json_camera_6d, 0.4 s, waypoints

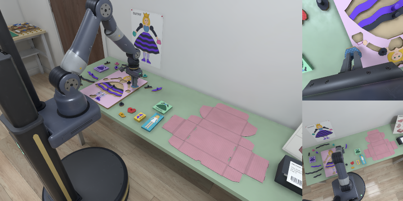R -112 -110 1270, -2 79 61, -74 -42 53, 10. Base. Camera 763, 2 -79 -61
{"arm": {"position": [-0.112, -0.110, 1.270], "rotation": [-0.674, 0.442, -0.592, -0.738, -0.424, 0.525], "gripper": 0.010}, "base": [0.000, 0.000, 0.000]}

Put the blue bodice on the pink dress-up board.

{"arm": {"position": [-0.181, -0.166, 1.336], "rotation": [-0.627, 0.468, -0.622, -0.778, -0.400, 0.484], "gripper": 0.000}, "base": [0.000, 0.000, 0.000]}
